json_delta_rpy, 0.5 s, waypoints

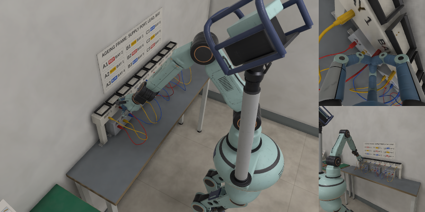R 573 122 174, 63 -3 -78, 31 -91 28, 0, tips 0 -8 133, 6 3 130, -6 6 134. Base. Camera -102 924 1178, 36 -63 -69, -87 -49 0

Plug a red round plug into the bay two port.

{"arm": {"position": {"x": -1.1, "y": -0.5, "z": -0.3}, "grip": 0.07, "thumb": {"thumb_x": 0.0, "thumb_y": -8.7, "thumb_z": 0.3}, "index": {"index_x": 9.1, "index_y": 6.2, "index_z": 2.3}, "middle": {"middle_x": -8.8, "middle_y": 2.3, "middle_z": -1.7}}, "base": {"forward": -0.3, "left": 0.0, "turn_left": 0.0}}
